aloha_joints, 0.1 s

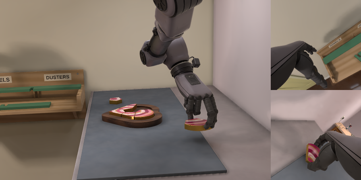R joints -43 30 106 13 -97 163, 46 -488 67, 0 0 -100, -88 -47 0, 63, tips 15 7 125, 24 85 125, 5 84 125, -12 42 57, -28 39 52. L joints 22 23 87 24 -73 -1, 592 424 263, 0 0 -100, -100 0 0, 96, tips 15 12 123, 26 -105 124, 5 -106 125, -16 -106 122, -40 -102 103. Torso joints 741. Camera -958 -253 404, 97 -5 -23, -6 -100 -4
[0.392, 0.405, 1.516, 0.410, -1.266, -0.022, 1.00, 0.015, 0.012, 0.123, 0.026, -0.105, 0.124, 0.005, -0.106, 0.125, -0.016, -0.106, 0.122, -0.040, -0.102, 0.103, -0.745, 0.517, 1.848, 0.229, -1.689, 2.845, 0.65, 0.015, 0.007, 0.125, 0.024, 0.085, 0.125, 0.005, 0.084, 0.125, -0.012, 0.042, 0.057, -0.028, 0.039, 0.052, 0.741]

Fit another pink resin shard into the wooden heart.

[0.392, 0.405, 1.516, 0.410, -1.266, -0.022, 1.00, 0.015, 0.012, 0.123, 0.026, -0.105, 0.124, 0.005, -0.106, 0.125, -0.016, -0.106, 0.122, -0.040, -0.102, 0.103, -0.676, 0.387, 1.855, -0.026, -1.708, 2.582, 0.50, 0.016, 0.014, 0.125, 0.024, 0.080, 0.125, 0.005, 0.080, 0.125, -0.011, 0.041, 0.058, -0.027, 0.039, 0.053, 0.741]
